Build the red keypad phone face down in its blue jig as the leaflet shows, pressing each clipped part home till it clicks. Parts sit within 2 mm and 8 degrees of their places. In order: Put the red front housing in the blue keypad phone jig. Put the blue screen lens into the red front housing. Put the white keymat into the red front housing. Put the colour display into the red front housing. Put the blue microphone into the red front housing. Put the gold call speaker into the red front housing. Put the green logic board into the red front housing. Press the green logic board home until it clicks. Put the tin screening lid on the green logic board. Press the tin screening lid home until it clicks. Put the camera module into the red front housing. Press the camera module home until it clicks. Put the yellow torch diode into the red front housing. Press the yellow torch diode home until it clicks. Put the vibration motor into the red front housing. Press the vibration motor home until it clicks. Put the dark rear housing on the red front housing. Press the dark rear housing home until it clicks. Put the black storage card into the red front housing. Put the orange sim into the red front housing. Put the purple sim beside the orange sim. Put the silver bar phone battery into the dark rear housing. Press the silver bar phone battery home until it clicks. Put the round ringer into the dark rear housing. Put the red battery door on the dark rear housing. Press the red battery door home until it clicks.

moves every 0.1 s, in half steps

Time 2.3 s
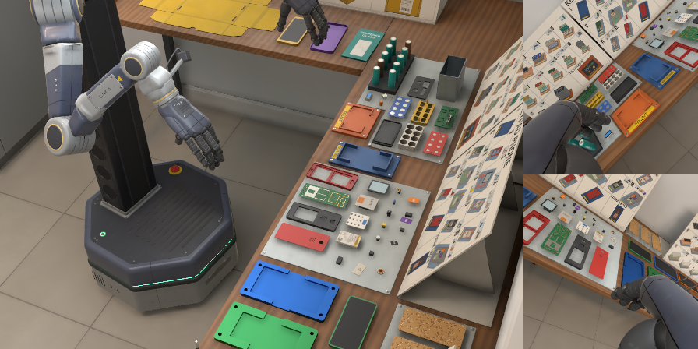C543 R446766551500600500581500441096t515488623i521606624m504606625r487607622l472604602e367768570 L505758650500600500419500559096t515512623i521394624m504394625r487393622l472396602e481751730

R498498501 L498498501
Lt507496501i500497499m500499500
Lt537473501i501491496m500491499r500496499
Lt558443487i503475486m500478495r498487495l497496497
Lt551418467i505469479m500461483r496472485l494491493
Lt512411453i505470475m500464479r496469480l490484486
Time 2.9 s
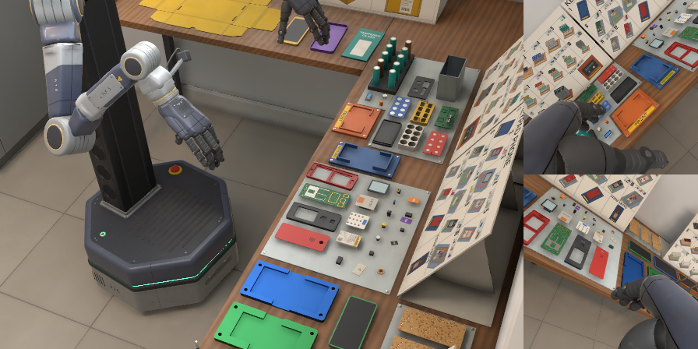C543 R446766551500600500581500441096t515488623i521606624m504606625r487607622l472604602e368768570 L505758650500600500419500559075t573462613i524373613m504371620r486379616l470394601e481751730

Lt487436462i503484485r497478484l491484485
Li501496496m500491491r499491492l494492492
Lt487491496i499502502m500499499l497497497
Lt494506506i493527521m500522515r500509508l499501500
Lt492521512i490559528m500576518r502552520l502523512
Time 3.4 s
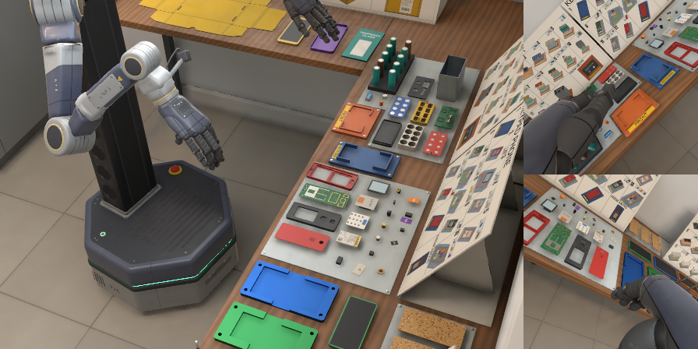C543 R446766551500600500581500441096t515488623i521606624m504606625r487607622l472604602e368768570 L505758650500600500419500559026t558400578i524364606m504353608r483360602l461382591e481751730

Lt483535511i492580521m502602484r505592498l510563506
Lt471544501i497564507m502581455r507588459l515576477
Lt472538496i500535498m503536454r506550447l512553456
Lt481523494
Lt489512497i500504499m500501494l503501484
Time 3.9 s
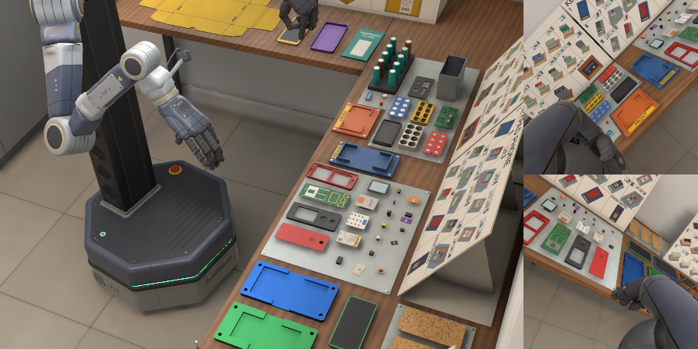C543 R446766551500600500581500441096t515488623i521606624m504606625r487607622l472604602e368768570 L505758650500600500419500559000t526452584i516446626m506456576r490460570l477462564e481751730

R498500501 Lt497502497i500503499r500500496l501500495
Rm500498500 Lt498502498i500503499m500500499r500500498
Ri498500500m500481499r500489501l500498501 Lt499501498i501504499
Ri496500500m500456485r500458494l502476507
Ri495500500m502444462r502436467l506446496
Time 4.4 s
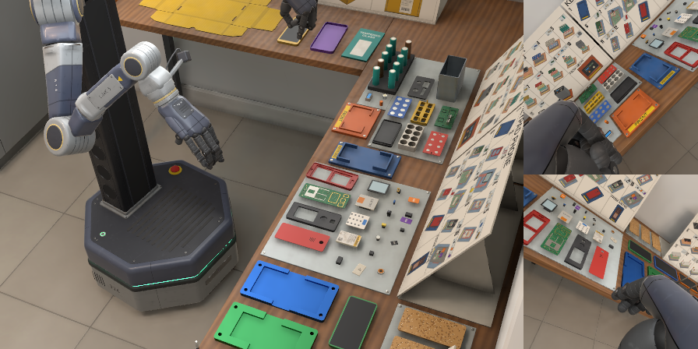C543 R446766551500600500581500441092t515488623i519606624m504585623r487592623l472599605e368768570 L505758650500600500419500559000t521456580i517451625m506456574r490460566l478462559e481751730

Rm502457456r503448447l507438468
Ri498500500m502481468r502477454l504461454
Rr501496475l502488462
Rm500499494r500500493l500501485
Rm500500495r500500498l501500495
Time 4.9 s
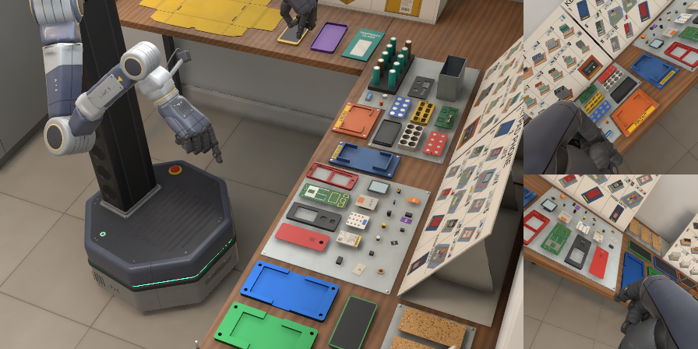C543 R446766551500600500581500441072t515488623i516605624m506544578r490540568l478539562e368768570 L505758650500600500419500559000t521456580i517452625m506456574r490460566l478462559e481751730

Rr500500498 B502498503
B509493510
Rl500500499 B517486520
Rl500500499 B526479529
B534474538
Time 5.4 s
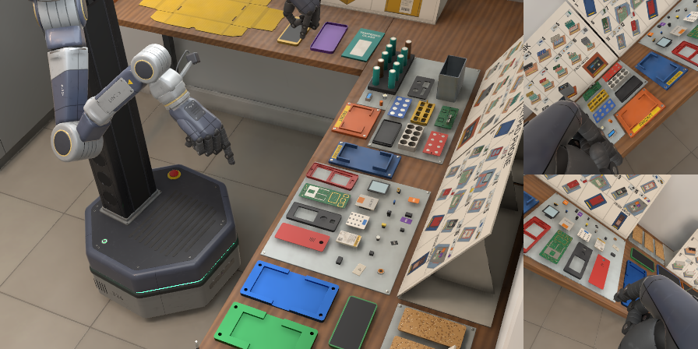C543 R454766547500600500584500446072t515488623i516605624m506544574r490540566l479539560e375768561 L508758649500600500416500554000t521456580i517452625m506456574r490460566l478462559e480751727

B540469545
B545465551
B550462556
B552461559
B553461560
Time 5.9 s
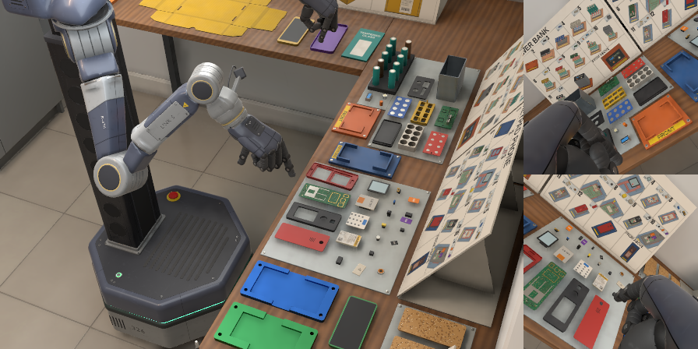C543 R488766533500600500593500463072t515488623i516605624m506544574r490540566l479539560e407768533 L521758644500600500407500537000t521456580i517452625m506456574r490460566l478462559e477751715

B553461559
B550462557
B546465553
B541469547
B535473539
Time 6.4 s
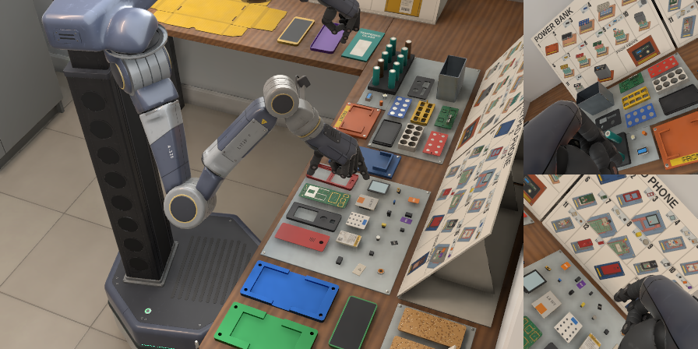C543 R525767527500600500599500483072t515488623i516605624m506544574r490540566l479539560e446768510 L534758642500600500401500517000t521456580i517452625m506456574r490460566l478462559e477751704

B527479531
B519485522
B510491512
hold
hold
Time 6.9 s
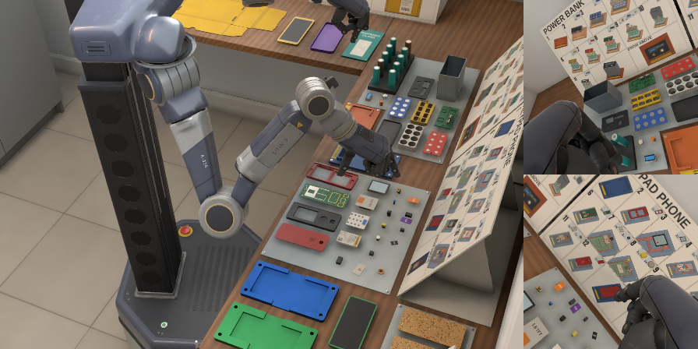C543 R538767526500600500600500490072t515488623i516605624m506544574r490540566l479539560e461768504 L539758642500600500400500509000t521456580i517452625m506456574r490460566l478462559e477751699

hold
hold
hold
hold
hold
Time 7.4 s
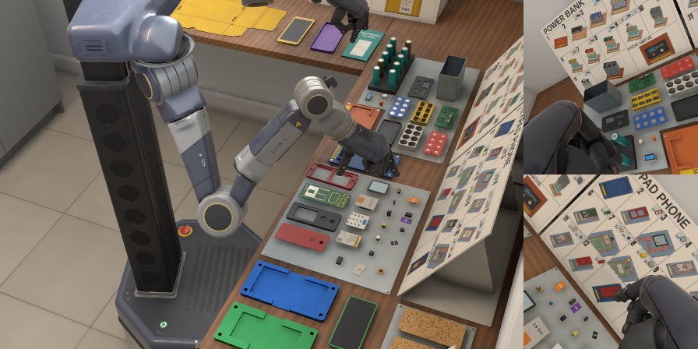C543 R538766527500600500600500490072t515488623i516605624m506544574r490540566l479539560e460768504 L539758643500600500400500510000t521456580i517452625m506456574r490460566l478462559e477751699

hold
hold
L498500501
R492498496500494500500 L495500491499504498500
R482492491503478501500 L488502477497510492500
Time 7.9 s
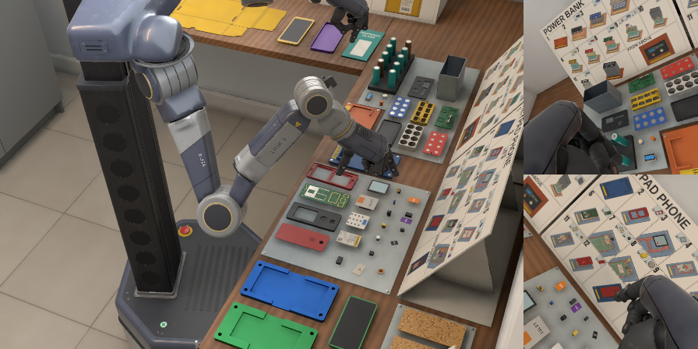C543 R537766527500600500600500492072t515488623i516605624m506544574r490540566l479539560e460768504 L539758642500600500401500511000t521456580i517452625m506456574r490460566l478462559e477751699

R474488486504468501500 L478506461496518487500
R469486483504464501500 L471510451494524483500
R469488483505462503500 L469512445494526481500
R471488482505462503500 L470512443494526481500e459532486
R471488484505464503500 L471512444494528481500
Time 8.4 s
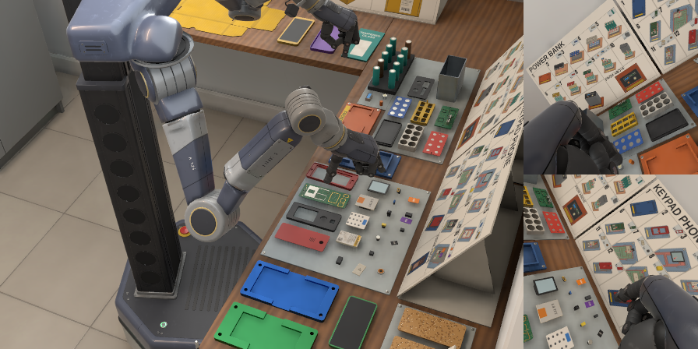C543 R530763523498600504597501526072t515488623i516605624m506544574r490540566l479539560e455767501 L532761628515599493406516531000t521456580i517452625m506456574r490460566l478462559e468760696

R471490484505464503500 L471510444494528481500
R470488485505464503500 L471510446494526483500
R470488485505464503500e487478468 L476508453495522485500
R471488484505464503500e480468454 L483506468494516489500
R471488482505462503500e477462451
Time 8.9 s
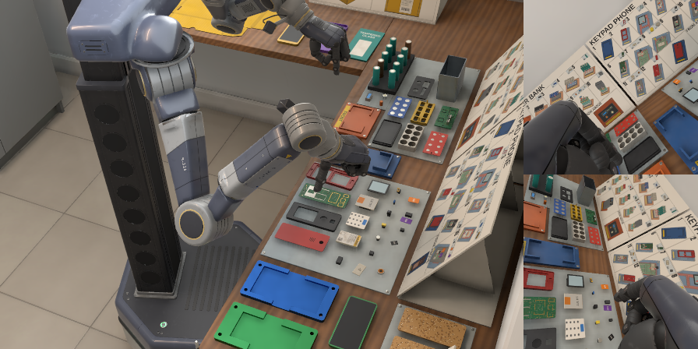C543 R522760518494600507582501557072t515488623i516605624m506544574r490540566l479539560e452763493 L527763615527595484419531549000t521456580i517452625m506456574r490460566l478462559e457766692

R471488484505462503500e478460453
R472488486505464503500e478456455 L498500501500500500500
R470488487505464503500e480456458
R470488485504464501500e484458465
R477490489504472501500e492468475
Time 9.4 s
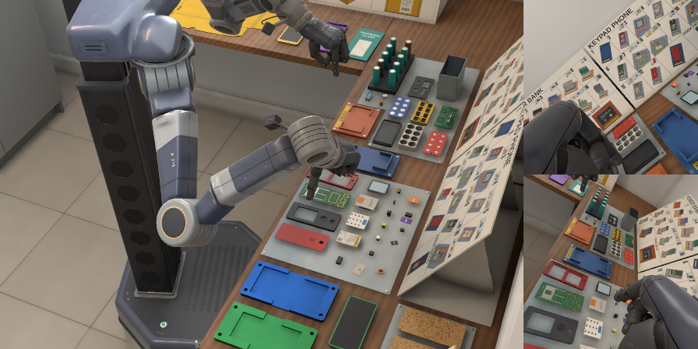C543 R514757514490599508557499582072t515488623i516605624m506544574r490540566l479539560e446751482 L526764615527595483419532550000t521456580i517452625m506456574r490460566l478462559e456766692

R488494496503486501500
hold
hold
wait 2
L496498501
R496498501 L497498503
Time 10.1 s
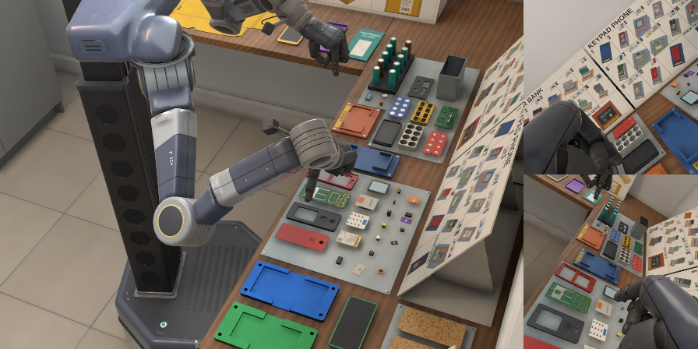C543 R513757513489599508552499585072t515488623i516605624m506544574r490540566l479539560e445749480 L526763615527595483419532550000t521456580i517452625m506456574r490460566l478462559e457766692

hold
hold
hold
R499504503 L496504501
R499516503e502514499 L496514501e503514501
R498530501e501530497 L498530501e505532503
